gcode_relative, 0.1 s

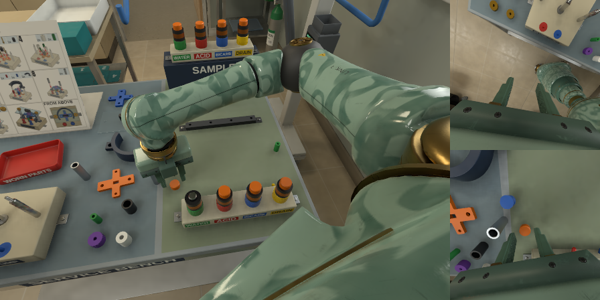R 424 -118 888, 0 0 -100, -28 -96 0, 38. L 399 366 1083, 0 0 -100, -35 -94 0, 47. Base. Head -39 52. Camera 128 -47 1357, 48 -38 -79, -63 -78 0

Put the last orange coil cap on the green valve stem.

G4 P0
